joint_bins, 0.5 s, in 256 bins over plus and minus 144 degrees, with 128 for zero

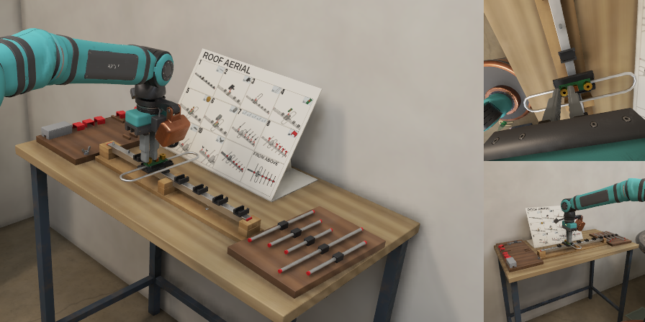R joints -54 1 105 0 75 109, 407 486 88, 0 0 -100, 82 58 0, 15. Camera 337 -895 731, 19 89 -42, 98 -18 8

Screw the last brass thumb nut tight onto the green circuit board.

128 128 128 128 128 173 16
